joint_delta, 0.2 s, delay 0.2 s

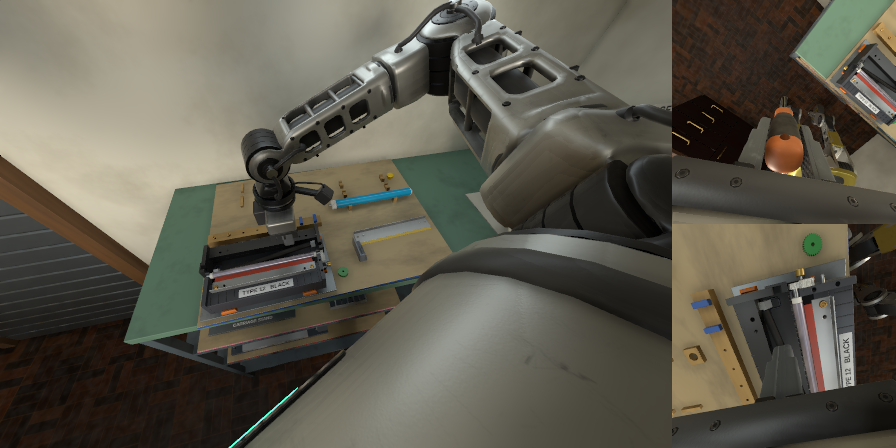R joints 98 38 -115 113 -92 69 9, 386 -136 99, 0 0 -100, -91 40 0, 0. L joints 122 61 -88 115 -62 110 -120, 336 249 370, 0 0 -100, 0 -100 0, 33. Torso joints 473. Base. Head -38 51. Camera 100 -46 500, 50 -38 -78, -61 -79 0

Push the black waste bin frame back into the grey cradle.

R523608450555474485448501 L503498501497502503500467 T498 B500500500
